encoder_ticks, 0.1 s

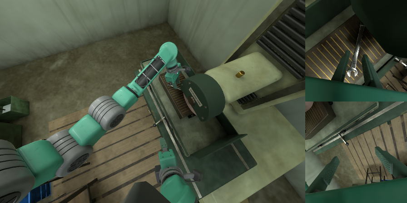R joints -40 -59 62 125 126 139 -153, 237 -38 1148, 27 22 -94, -61 -72 -34, 104. L joints -2 21 54 22 62 -113 -42, 612 109 1041, 4 -42 -90, -99 -12 1, 33. Torso joints 429. Base. Camera 245 34 1626, 29 22 -93, 60 -80 0
1591,1378,2756,3474,3484,3634,310,104,2022,2287,2658,2299,2755,761,1575,33,429,0,0,2048

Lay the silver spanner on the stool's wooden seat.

1591,1378,2756,3475,3485,3634,310,104,2008,2291,2639,2302,2736,788,1566,33,429,0,0,2048
